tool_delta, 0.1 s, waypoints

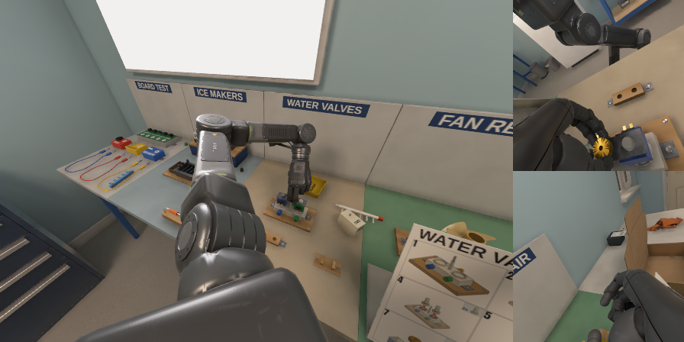R 552 246 145, 27 57 77, 94 0 -33, 19, tips 17 23 106, 17 71 108, 6 43 74, -10 40 66, -21 39 59. L 117 475 450, 1 100 -1, 19 1 98, 19, tips 16 -30 124, 24 -64 125, 6 -64 125, -10 -42 56, -22 -42 51. Base. Head 72 38. Camera 579, -2 62 78, 100 4 0

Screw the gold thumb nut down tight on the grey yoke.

R500500500500500500501t500500500i500500500m500500500r500499500l501500499 L500498498499501498486t500496499i499501500m500501500r500499500l501501500 B500500500 E500500
